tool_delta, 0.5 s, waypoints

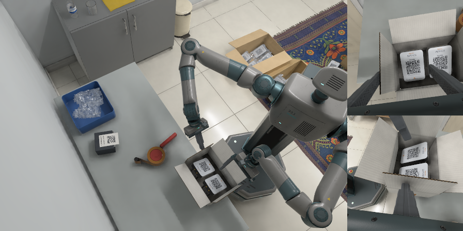R 214 1459 535, 30 82 -49, -85 0 -52, 0. L 349 1435 348, -42 87 -27, -53 1 85, 127. Base. Camera 1624, 3 89 45, 100 -4 0

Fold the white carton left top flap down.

R519499541500500500500 L497550504499500500499
